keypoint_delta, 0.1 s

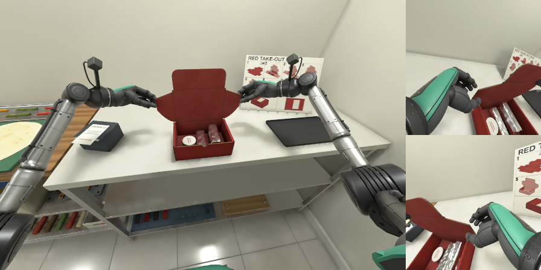R 164 266 535, -84 53 -12, -14 1 99, 26, tips 15 26 124, 21 67 126, 4 67 125, -12 68 122, -27 70 110. L -185 266 484, 85 51 12, 14 -1 -99, 25, tips 15 -27 124, 21 -67 125, 4 -67 126, -12 -67 122, -28 -70 109. Base. Head -8 35. Camera 446, 1 66 75, 100 -2 0

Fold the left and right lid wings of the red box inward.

R488500498499500506501499494t500504500i500495500m500497501r500496500l500496500 L513500501499500507501500495t500496500i500504500m500505500r500504500l500504500 B500500500
